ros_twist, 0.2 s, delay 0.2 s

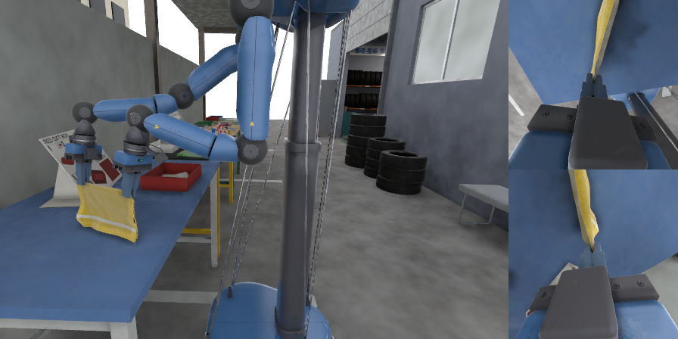R 624 105 947, 8 15 -99, 46 87 17, 5. L 430 215 949, 22 5 -98, -47 -87 -15, 5. Base. Camera 89 978 1232, -4 -97 -26, -100 3 3

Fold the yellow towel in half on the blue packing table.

right_twist: {linear: {x: -0.030, y: -0.057, z: -0.050}, angular: {x: 0.11, y: -0.07, z: 0.00}}
right_gripper: {position: 0.000}
left_twist: {linear: {x: -0.030, y: -0.058, z: -0.049}, angular: {x: 0.14, y: 0.00, z: 0.01}}
left_gripper: {position: 0.000}
cmd_vel: {linear: {x: 0.000, y: 0.000}, angular: {z: 0.00}}
